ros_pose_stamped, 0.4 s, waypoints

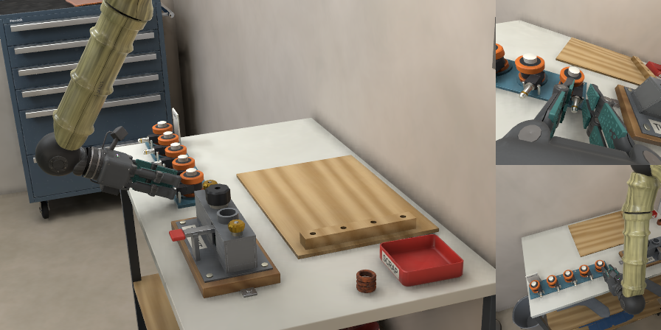R 594 -74 52, 90 -3 -43, -3 -100 0, 26. Camera 311 -1546 686, 28 88 -38, 95 -32 -6
pose: {position: {x: 0.5940, y: -0.0741, z: 0.0522}, orientation: {x: 0.845, y: -0.013, z: 0.534, w: 0.009}}
gripper: {position: 0.0258}

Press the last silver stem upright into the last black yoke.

pose: {position: {x: 0.5930, y: -0.0736, z: 0.0855}, orientation: {x: 0.845, y: -0.013, z: 0.535, w: 0.009}}
gripper: {position: 0.0657}
